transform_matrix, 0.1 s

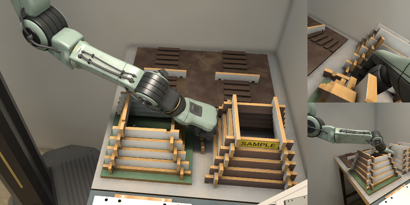R 491 -327 35, 13 11 -99, 88 -48 6, 0, tips 19 45 148, 22 68 150, 8 53 85, -13 48 75. Base. Camera 160 -864 818, 22 65 -73, 94 -34 -2
matrix: 0.466 0.876 0.128 0.491 0.871 -0.479 0.110 -0.327 0.158 0.060 -0.986 0.035; gripper: 0.000; thumb: 0.019 0.045 0.148; index: 0.022 0.068 0.150; middle: 0.008 0.053 0.085; ring: -0.013 0.048 0.075
base: 0.000 0.000 0.000

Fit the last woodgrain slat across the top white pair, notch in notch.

matrix: 0.466 0.876 0.128 0.491 0.871 -0.479 0.110 -0.326 0.158 0.060 -0.986 0.035; thumb: 0.020 0.056 0.145; index: 0.024 0.057 0.146; middle: 0.008 0.053 0.082; ring: -0.013 0.048 0.073
